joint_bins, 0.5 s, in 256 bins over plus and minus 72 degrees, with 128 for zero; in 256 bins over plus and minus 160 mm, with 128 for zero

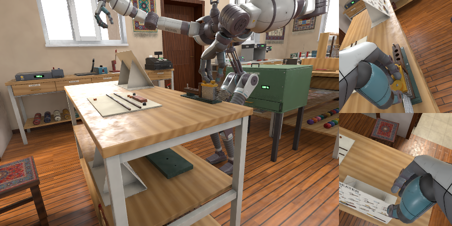R joints 132 35 -69 41 -92 110 -169, 853 -382 1299, -52 19 -83, 86 11 -50, 30, tips 21 33 153, 30 83 154, 6 83 154. L joints 129 86 -111 90 127 -74 -79, 575 574 930, -6 0 -100, -24 97 2, 25, tips 21 -36 153, 34 -82 155, 9 -80 154. Torso joints 428. Camera 1109 1272 1034, -39 -88 -29, -91 42 -4

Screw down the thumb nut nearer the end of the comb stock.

127 128 129 128 127 128 128 63 128 128 128 128 128 128 128 128 128 135 146 125 154 83 165 221 58 128 129 128 128 128 128 128 126 129 129
